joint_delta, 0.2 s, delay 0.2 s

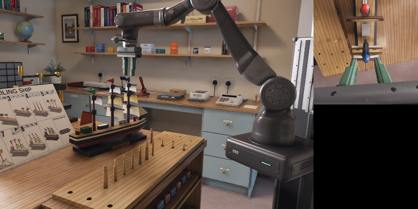R joints 55 46 47 1 86 -77, 372 -559 326, 3 1 -100, 36 -93 0, 34. Torso joints 488. Base. Camera 928 543 403, -54 -82 -18, -84 54 3

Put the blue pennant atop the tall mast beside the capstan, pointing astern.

R499425544500532502526 B500500500
